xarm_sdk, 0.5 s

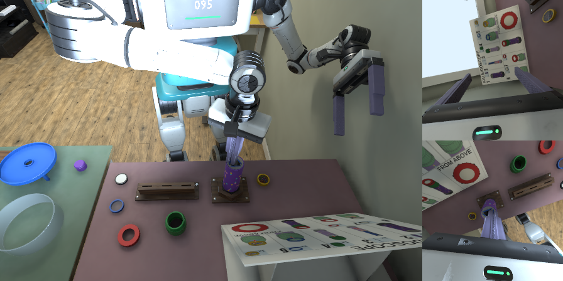R 472 7 914, 0 0 -100, -66 -75 0, 2. L 505 307 1020, 84 -38 -39, -38 11 -92, 128. Base. Camera 786 -145 1386, -62 18 -76, 24 97 3
right.set_servo_cartesian([472.4, 6.9, 914.4, -180.0, -0.1, -41.6])
right.set_gripper_position(13)
left.set_servo_cartesian([505.0, 306.8, 1019.9, -113.0, -3.1, -113.2])
left.set_gripper_position(850)
base.move(0.0, 0.0, 0.0)

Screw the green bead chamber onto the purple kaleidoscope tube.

right.set_servo_cartesian([472.3, 6.9, 914.4, -180.0, -0.1, -41.6])
right.set_gripper_position(112)
